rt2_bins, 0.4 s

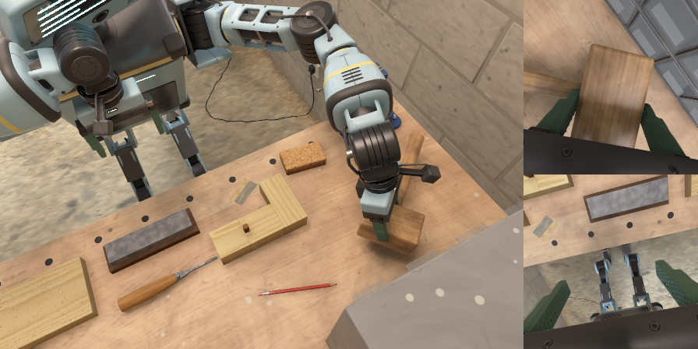R 365 -15 256, 0 0 -100, 0 -100 0, 110. L 708 386 124, 31 17 -94, 62 -78 6, 75. Camera 901 46 827, -50 19 -85, 45 89 -6

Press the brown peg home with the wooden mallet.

0 128 128 128 128 128 128 0 96 70 142 131 130 130 104
